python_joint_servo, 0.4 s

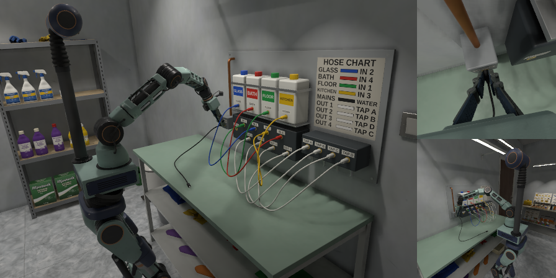R joints 2 53 42 68 124 -51 -130, 741 210 228, 45 0 -89, -1 -100 0, 15. Torso joints 399. Base. Camera -203 -1215 700, 48 82 -32, 85 -53 -6
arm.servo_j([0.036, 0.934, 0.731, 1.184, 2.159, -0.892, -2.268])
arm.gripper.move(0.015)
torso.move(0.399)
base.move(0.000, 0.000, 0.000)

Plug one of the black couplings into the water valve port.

arm.servo_j([0.039, 0.935, 0.740, 1.178, 2.169, -0.908, -2.281])
arm.gripper.move(0.025)
